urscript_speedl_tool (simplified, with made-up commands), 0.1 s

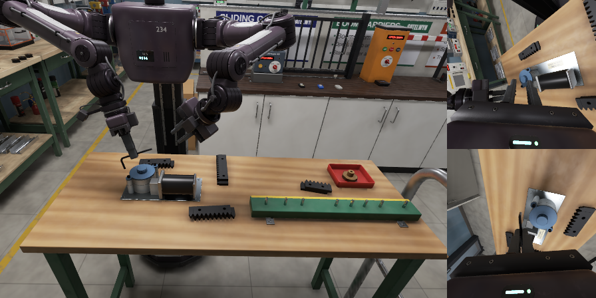R -242 430 627, 31 92 -24, -22 31 93, 4. L -114 382 665, -62 71 34, 62 70 -34, 22. Base. Camera 587, 2 54 84, 100 -5 0

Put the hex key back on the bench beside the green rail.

right: speedl(in_tool([-0.018, 0.017, -0.050, 0.69, -0.38, -1.53]), a=5)
right: rq_move(255)
left: speedl(in_tool([-0.095, -0.117, 0.114, 0.00, 0.00, 0.00]), a=5)
left: rq_move(205)
set_base([0.000, 0.000, 0.00])
